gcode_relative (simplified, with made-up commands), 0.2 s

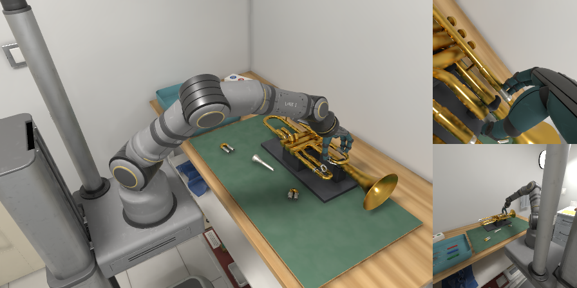R 600 -130 138, 0 -10 -100, 100 -1 0, 59, tips 13 4 104, 20 75 105, 5 76 105. Base. Camera -11 -626 747, 33 73 -60, 88 -47 -8

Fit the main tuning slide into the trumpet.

G91 G1 X0.0 Y0.0 Z0.0 A0.0 B0.0 C0.0 S60.2
M100 (thumb) -0.1 -5.6 0.0
M100 (index) 0.1 4.3 -0.1
M100 (middle) 0.0 4.2 0.1
